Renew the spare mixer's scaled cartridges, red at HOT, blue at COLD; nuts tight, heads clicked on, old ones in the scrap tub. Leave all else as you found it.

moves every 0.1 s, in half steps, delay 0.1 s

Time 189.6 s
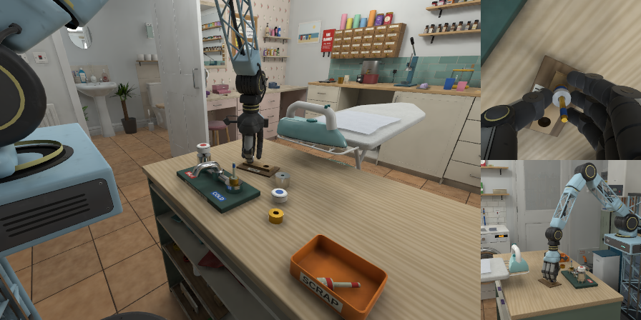C523 R505582451501600506519494598022t500477676i530517677m500522679r470517678e473419388

Rt500470507i500553506m500529506r500549506
Rt500445504i500583492m500545505r500580495
Rt500442498i500584477m500557497r500585478
Rt500456493i500555476m500542493r500558474
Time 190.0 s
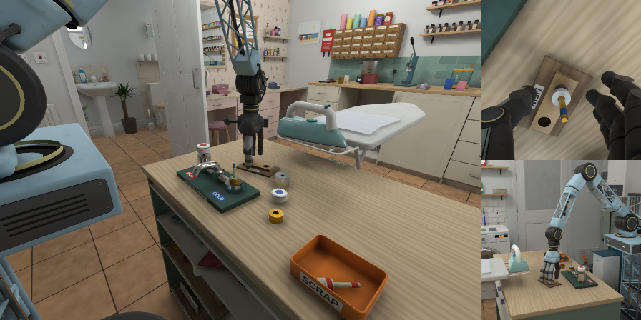C523 R505582451501600506519494598093t500441684i530582681m500557685r470581682e473419388

Rt500478494i500526484
Rt500490496i500511491r500512490
Rt500493497
R500496500t500498498m500499500r500503498
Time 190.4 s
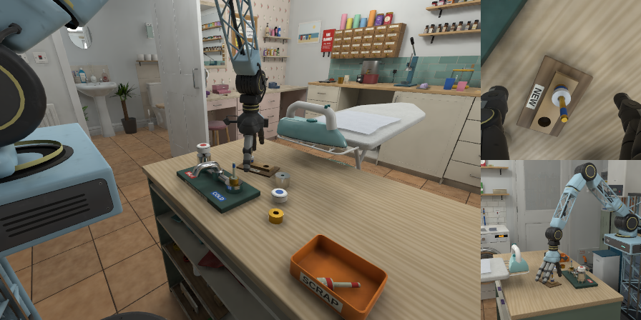C523 R505582451501600506519494598152t500410677i530622659m500589678r470623658e473419388

R499476497500504500500t500503499m500495500
R499454497500506500500t500507500m500491500
R497434490503512499500t500509500m500490500
R494428483502516501500t500510500m500490500
